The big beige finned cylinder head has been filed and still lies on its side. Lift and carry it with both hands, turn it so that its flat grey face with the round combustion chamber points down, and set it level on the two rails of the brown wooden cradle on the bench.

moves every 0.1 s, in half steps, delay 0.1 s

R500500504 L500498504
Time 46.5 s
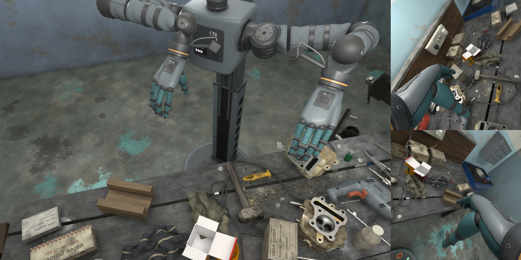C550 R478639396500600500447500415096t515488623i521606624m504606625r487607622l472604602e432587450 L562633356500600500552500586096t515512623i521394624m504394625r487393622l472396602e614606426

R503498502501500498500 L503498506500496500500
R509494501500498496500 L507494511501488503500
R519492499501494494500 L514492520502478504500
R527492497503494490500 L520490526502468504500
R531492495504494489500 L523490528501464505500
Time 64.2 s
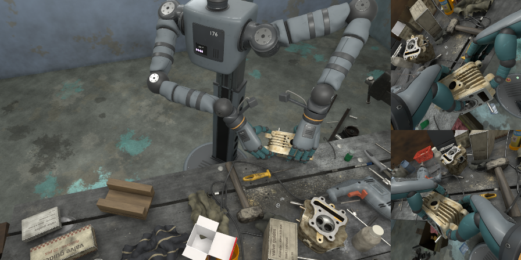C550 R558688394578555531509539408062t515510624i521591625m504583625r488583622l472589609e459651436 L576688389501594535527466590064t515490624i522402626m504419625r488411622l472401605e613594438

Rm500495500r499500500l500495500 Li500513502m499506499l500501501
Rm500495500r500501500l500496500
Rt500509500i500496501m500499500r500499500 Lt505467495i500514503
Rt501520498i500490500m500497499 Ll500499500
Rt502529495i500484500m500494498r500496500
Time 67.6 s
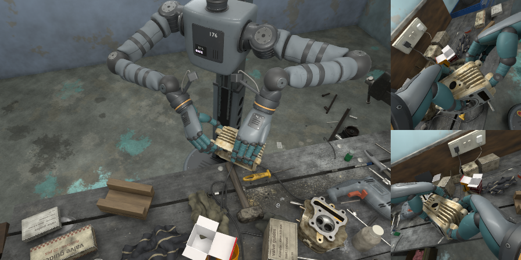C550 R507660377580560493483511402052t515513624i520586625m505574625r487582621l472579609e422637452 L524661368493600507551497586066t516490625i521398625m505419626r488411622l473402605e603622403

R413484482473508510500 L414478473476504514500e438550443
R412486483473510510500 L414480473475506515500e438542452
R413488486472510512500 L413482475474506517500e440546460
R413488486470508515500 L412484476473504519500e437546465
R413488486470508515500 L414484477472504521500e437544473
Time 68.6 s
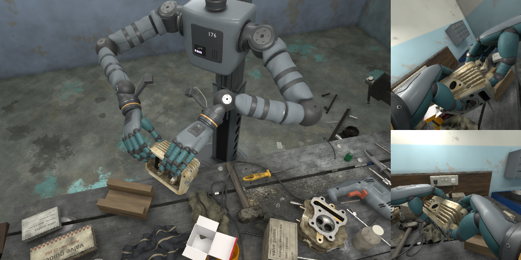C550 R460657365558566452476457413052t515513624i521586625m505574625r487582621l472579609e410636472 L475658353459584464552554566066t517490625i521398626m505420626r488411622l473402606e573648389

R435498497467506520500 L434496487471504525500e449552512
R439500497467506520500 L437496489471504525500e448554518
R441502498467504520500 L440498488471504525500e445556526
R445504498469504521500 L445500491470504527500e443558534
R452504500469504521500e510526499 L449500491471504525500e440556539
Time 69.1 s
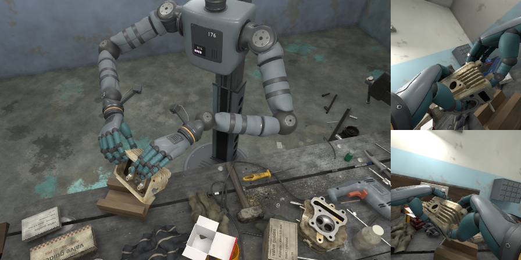C550 R441659361543560433484432429052t515512624i521586625m505574625r487582621l472579609e411644477 L456660349440561448540579546066t517491625i522399626m505420626r488411622l473402606e560663396

R463504504473504519500e509520496 L462500494478502522500e444548541
R475504504478502515500 L473498496482502519500t501465495i500516503m499503499l500502501e448540541
R479504504480502514500 L479498497483502518500e449532540
R477506503481502512500 L477504496485500514500e448518525
R473510503482502510500 L472510493487500514500e452496500
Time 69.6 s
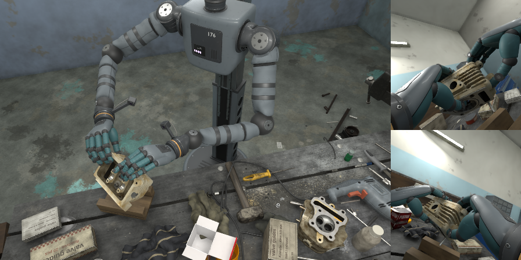C550 R431662360531553421495418443052t515512624i521585625m505574625r487581621l472579609e413648477 L445663347429539441527592528065t517491625i522400626m504420625r488411622l473403606e548674407

R474514501486500508500i501487500m498497499r502495500 L474510494491502511500e461484484
R481514501 L481508496e469482482
R492506502 L492500498t499466495m499504499l501501500e477488489
R500496504 L500490500e484492491
R504490505 Le489492491
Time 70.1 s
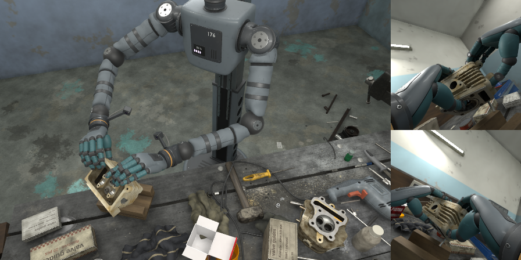C550 R425667359528550418499415447053t515512624i521585626m504574625r488581622l472579609e414648475 L439668345427533440523594524065t518491625i522400626m504421625r488411622l473404606e542672405

Ll500502501
hold
R507496504494498499500 L507488500495500504500
R509500505489500498500 L509492501491500504500
R511508504487500499500 L512498500490498501500t498465495l501501500
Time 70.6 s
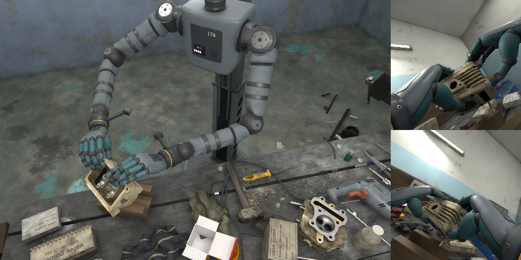C550 R425668359528549418499414448053t515512624i521585626m504574625r488581622l472579609e414650475 L439669346426531440522595522065t518491625i522400626m504421625r488411622l473404607e543671404

R511516504487498499500 L512506500490498501500
R509520505488498500500 L509510501492500502500
R507516504 L507508500
R507512504494500499500 L507504500
R506508506 L506502501
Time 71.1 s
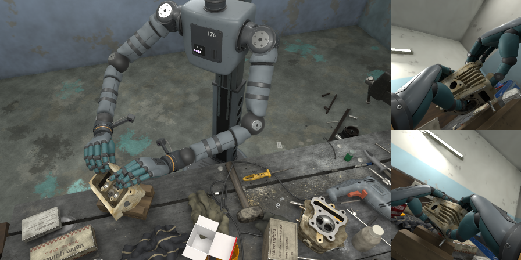C550 R426674359528545415499412453053t516511624i521585626m504574625r488580622l472579609e418654473 L440674345427529438523596518065t517491625i522400626m504421625r488411621l474404607e542671403

R504504505 L504498500
R504500505 L504494500t497465495l500502501
R504496505 L504490500
hold
Ll500501500
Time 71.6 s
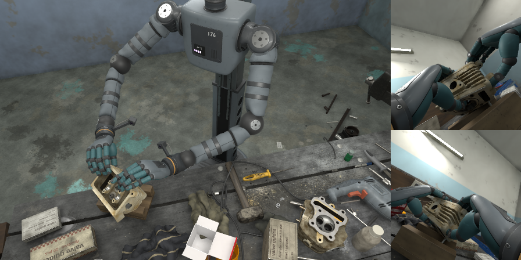C550 R427677359528544415499411454053t516512624i521585626m504574625r488581622l472579609e419655472 L440677345427528438522596517065t517491625i522400626m504421625r488411621l473404607e542671403

hold
Lt497467495i500514503
L503494499t498484499i500507502m500502500l500501500
Lt500501500i500501500m500499500l500499500
L504494500499500502500i500501500r500499500
Lt500499500i500499500m500497500r500498500l500497499
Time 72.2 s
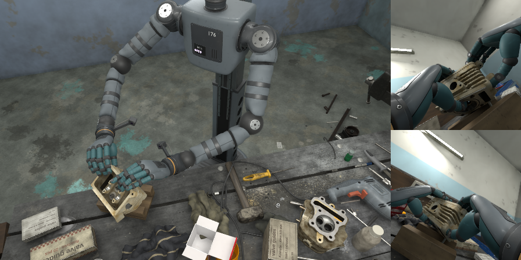C550 R427677359528544415499411454053t515512624i521585626m504574625r488581622l472579609e419655472 L440676345426527438521596517071t518497624i522400626m505421625r488411622l474405607e541670403

Lt499498500i500498499m500496500r500497500l500496498
Lt498499500i500497499m500495500r500496500l500496498
Lt497508501i500496499m499484500r500491500l499494497
L502498501t496509500i500494498m499482500l499496498
Lt496508499i499495498m500487500l499499500
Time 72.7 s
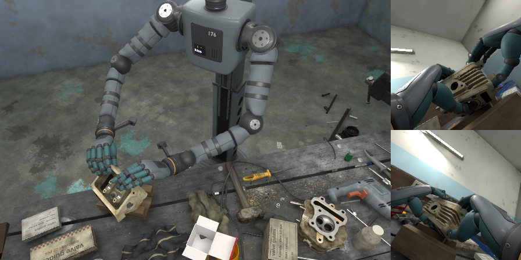C550 R427677359528544415499411454053t514511624i521584626m504574625r488581622l472579609e419655472 L441676345427527438521596517091t516506624i522396625m504405625r488401622l473397603e541670403

Li499498499m500495500l500502501
Ll500503501
Ri501489499m499497499r500495499
Lt499499501
Rt505532494 Lt499498501
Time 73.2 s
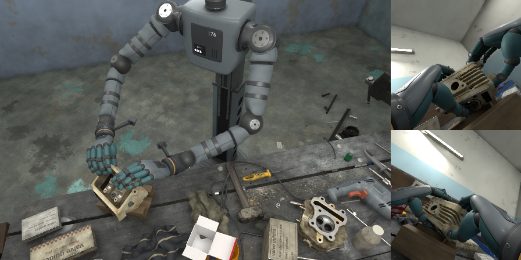C550 R427677359528544415499411454052t513511624i521583625m504574625r488581621l472579609e419655472 L440676345426527438521596517096t514511623i521394624m504400625r488400622l473404606e541670403

Lt499496501i500502501
L506494506t501497501i500507501
Rt506532493r500495500 L512490512t501492502i500507502m500502500r500505500l499501501
L521488519t501487503i500508502m500503500
L529486526t501497501i500501500m500499500r500499500l499496498
L537486531i500499499m500499500
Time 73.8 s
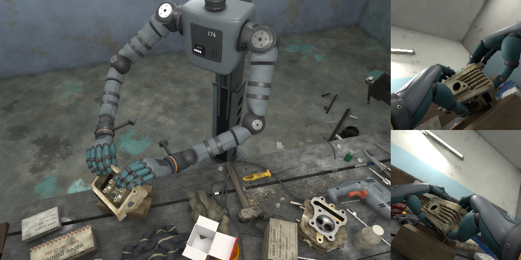C550 R427677359528544415499411454052t514511624i521583625m504574625r487581621l472579609e419655472 L444675348426527438521596517086t515504625i521403626m504402625r488404622l472404606e547672405

L545488538t500502499
Rt507532494i500491500 L548494540e549518524
L548498540
L543502534
L533502526
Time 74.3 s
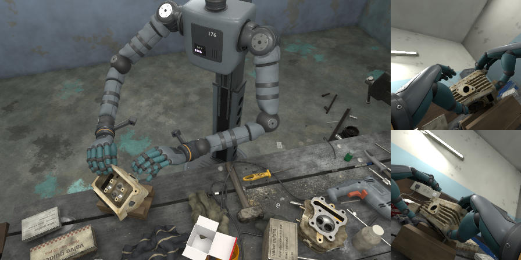C550 R427677359528544415500411454052t514511624i521583626m504574625r487581622l472579609e419655472 L455673358427527438521596517090t515506624i521401625m504401625r488400622l472400605e561676411

L520500517
hold
hold
hold
R502496504495502501500
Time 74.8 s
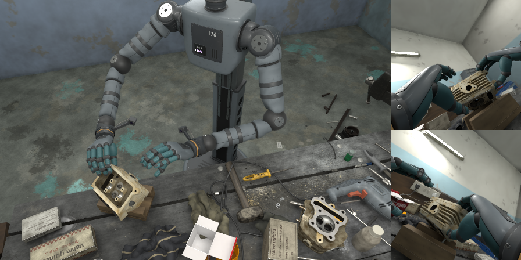C550 R427677359529544415499411454052t515511624i521583626m504574625r487581622l472579609e419655472 L459673360426527438521596517090t515506624i521400625m504401625r488400622l472400605e563676412

R506500506490502506500
R509502508485502510500
R509506508481504512500
R509508508480504514500
R511508509480504514500
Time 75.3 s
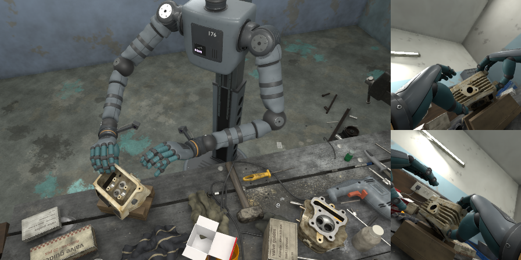C550 R428679360523536410509407465052t515511624i521583626m504574625r487581622l472579609e422659471 L459673360426527438521596517090t515506624i521400625m504401625r488400622l472400605e563676412

R508508510480504514500
R509508508480504514500
R509510508483504513500
R509510508483504513500
R506510506484504511500
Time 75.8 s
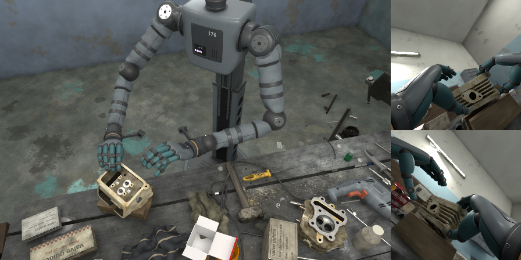C550 R430682362516524404522405480052t515511624i521583625m504574625r487581622l472579609e427663469 L459673360426527438521596517090t515506624i521400625m504401625r488400622l472400605e563676412

R507508504486504508500
R507504504490502506500
R505502503493502505500
hold
hold
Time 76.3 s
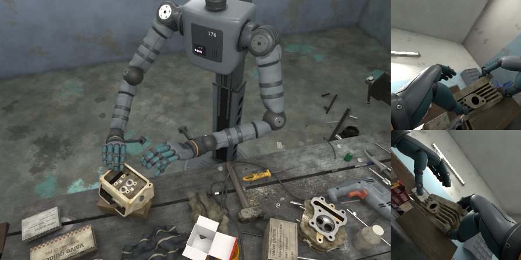C550 R431683363513517402529405488052t516512624i521582625m504574625r487581622l472579609e430664465 L459673360426527438521596517090t515506624i521400625m504401625r488400622l472400605e563676412

R504498500t504524496i500493499r500496500
R504496500t501508500i500498500m500499500r500499500
Rt500499500i500501500m500501500r500501500l500501500
R501494503t500499500i500502501m500502500l500502500
Rt500499500i500502500m500503500r500503500l500503500
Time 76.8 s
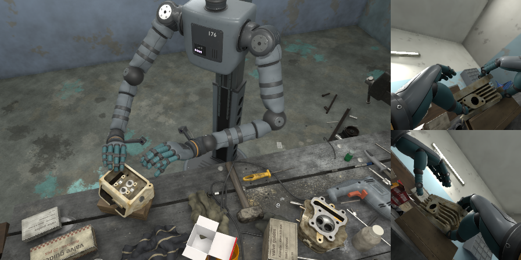C550 R431683362513517402528405488056t516508624i521583625m505575625r487582622l472580609e430664465 L459673360426527438521596517090t515506624i521400625m504401625r488400622l472400605e563676412

R502496504i500503500m500503500r500503500l500503500
R501496505t500498500i500506500m500508500r500506500l500506500
R501496505t499494500i500511500m500515500r500510500l501508500
R502496508t499488500i500514500m500518500r500514500l501511498
Rt498486499i500511500m500514500r500511500l501509497
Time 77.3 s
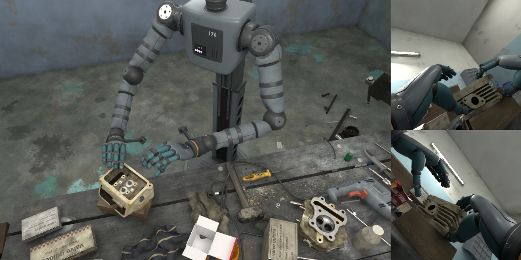C550 R431682363513516402528405488076t516502625i521596626m505591626r487594622l473591609e430664466 L459673360426527438521596517090t515506624i521400625m504401625r488400622l472400605e563676412

R499500509t499487498i500504499r500505499l500508497
R498500508t499486498i500498500
Rt499487498
Rt499495499i500499500
Rt500504501
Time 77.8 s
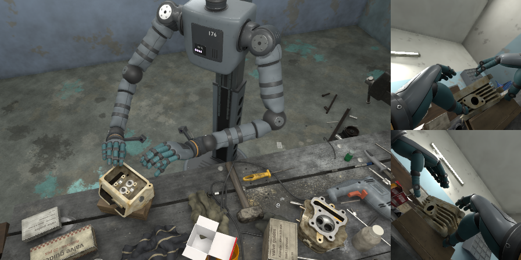C550 R430682364512517402528405487095t514488623i521599626m504598626r487598621l472599605e429664467 L458673360426527438521596517090t515506624i521400625m504401625r488400622l472400605e563676412

Rt501507502
hold
hold
R503498502t500501500
R505498503
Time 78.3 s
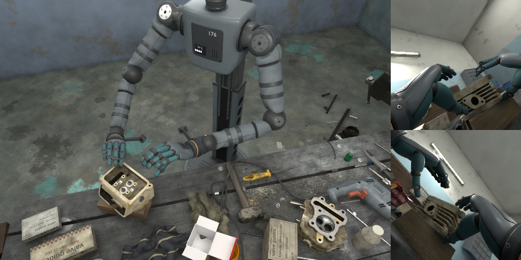C550 R431682363513517402528405487088t515495625i521598625m504598626r487598621l472599605e429664467 L459673360426527438521596517090t515506624i521400625m504401625r488400622l472400605e563676412

hold
hold
hold
R502496517t500494499i500506499m500507500r500506500l499505497
R498494536t500493499i500507499m500509500l499506497
R494492557i500506499r500505500
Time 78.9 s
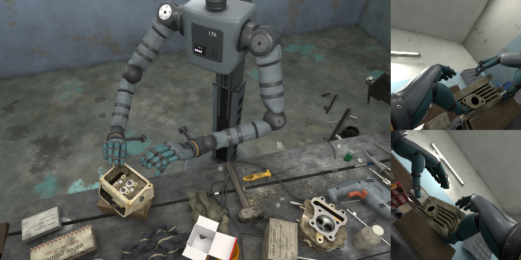C550 R431681366513517402528405487095t515492624i521602625m504602626r487602621l472601604e427665472 L459673360426527438521596517090t515506624i521400625m504401625r488400622l472400605e563676412

R495488569r500504500l500502499
R493484563t500499500
R496484551t500499500
R499486537
R499490525
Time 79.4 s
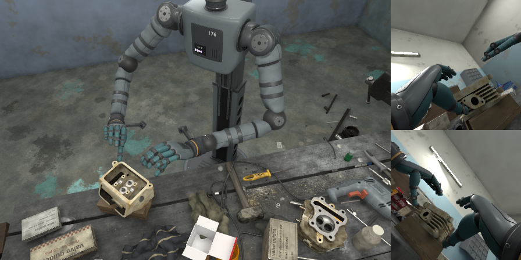C550 R429678381512517402528405487096t515488623i521606624m504607626r487607621l472605602e420663489 L459673361426527438521596517090t515506624i521400625m504401625r488400622l472400605e563676412

R499494513
R501498505
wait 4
R502500501
hold
hold
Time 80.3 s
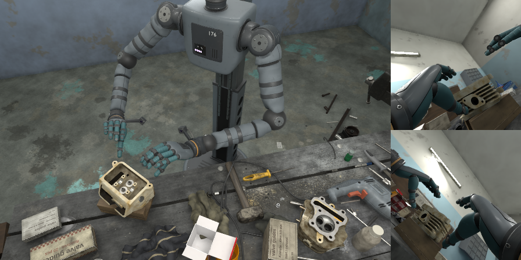C550 R428677383513517402528405487096t515488623i521606624m504607626r487607621l472605602e420663490 L458673360426527438521596517090t515506624i521400625m504401625r488400622l472400605e563676412

hold
R501490514 L513490510t500505499i500497500m500495500r500495500l500497498
R499480530 L526482520t500506499i500496500m500493500r500494500l500495498
R498470547 L537470531i500495499r500494500l500497498
R497464556 L543464537l500498499
R497468549 L539468532
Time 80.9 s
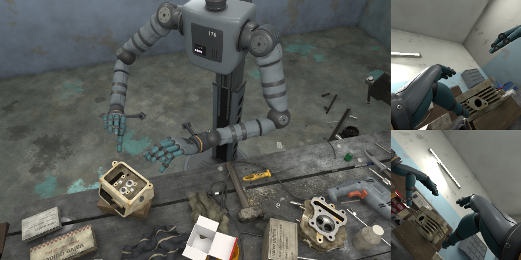C550 R427673391512517402528405487096t515488623i521606624m504607626r487607621l472605602e417659501 L464669365426527438521596517096t515512623i521396625m504394625r488394622l472397603e572676416

R497476533 L526478522
R498488515 L513488510
L505496503
R502498501
hold
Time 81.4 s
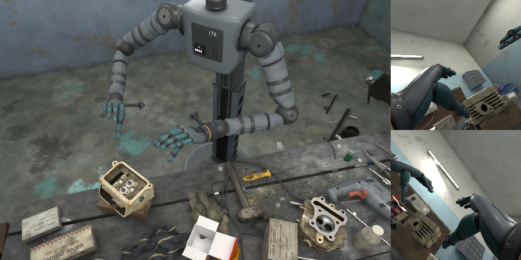C550 R426669397513517402528405487096t515488623i521606624m504607626r487607621l472605602e416657505 L469665369427527438521596517096t515512623i521398625m504394625r488393622l472395602e575675417

hold
hold
hold
R502500501 L504500500
hold
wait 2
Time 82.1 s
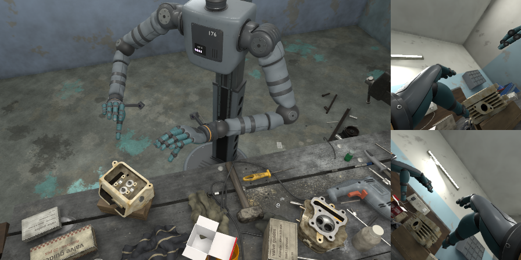C550 R427669397513517402528405487096t515488623i521606624m504607626r487607621l472605602e416657505 L469665369426527438521596517096t515512623i521398625m504394625r488393622l472395602e576675417

hold
hold
hold
hold
hold
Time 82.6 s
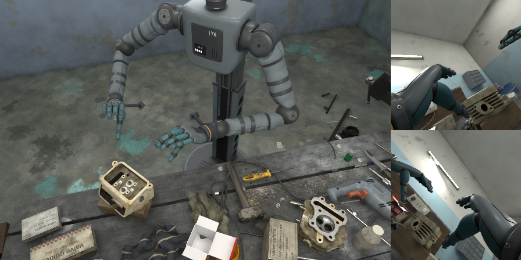C550 R427669397513517402528405487096t515488623i521606624m504607626r487607621l472605602e416657505 L469665369426527438521596517096t515512623i521398625m504394625r488393622l472395602e576675417

hold
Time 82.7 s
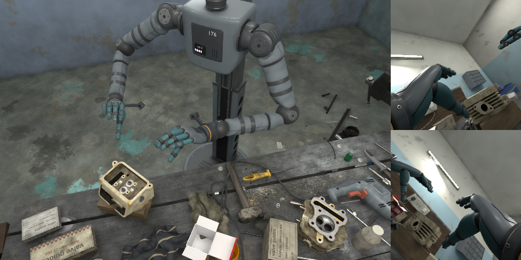C550 R427669397513517402528405487096t515488623i521606624m504607626r487607621l472605602e416657505 L469665369426527438521596517096t515512623i521398625m504394625r488393622l472395602e576675417

hold
hold
hold
hold
hold
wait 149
done
